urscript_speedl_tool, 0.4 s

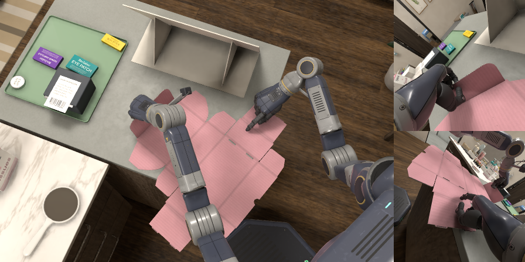R 227 1220 487, -16 98 -10, -85 -19 -50, 0, tips 33 78 94, 30 119 116, 6 40 64, -10 37 58, -22 37 54. L -157 1167 479, -6 100 5, 77 8 -64, 0, tips 18 -39 102, 18 -61 105, 6 -43 69, -10 -40 63, -21 -40 56. Base. Camera 2096, 0 94 34, 100 0 0

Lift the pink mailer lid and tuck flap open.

speedl(in_tool([0.000, 0.000, 0.000, 0.00, 0.00, 0.00]), a=5) # right
rq_move(255) # right
set_thumb([0.000, 0.000, 0.000]) # right
set_index([-0.001, -0.012, 0.004]) # right
set_middle([0.000, 0.000, 0.000]) # right
set_ring([0.000, 0.000, 0.000]) # right
set_little([0.000, 0.000, 0.000]) # right
speedl(in_tool([0.000, 0.000, 0.000, 0.00, 0.00, 0.00]), a=5) # left
rq_move(255) # left
set_thumb([0.000, -0.010, 0.000]) # left
set_index([0.001, 0.011, 0.000]) # left
set_middle([0.000, 0.001, -0.010]) # left
set_ring([0.000, 0.000, -0.007]) # left
set_little([-0.001, 0.001, -0.004]) # left
set_base([0.000, 0.000, 0.000])
